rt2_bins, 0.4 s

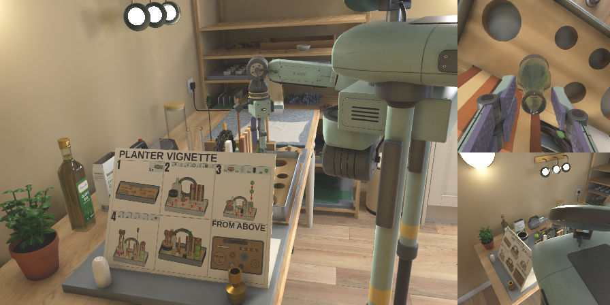R 605 -209 174, 0 0 -100, -76 65 0, 39. Base. Camera -44 840 625, 56 -74 -37, -81 -58 -7

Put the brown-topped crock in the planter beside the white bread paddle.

0 131 133 177 127 129 123 87 128 128 128
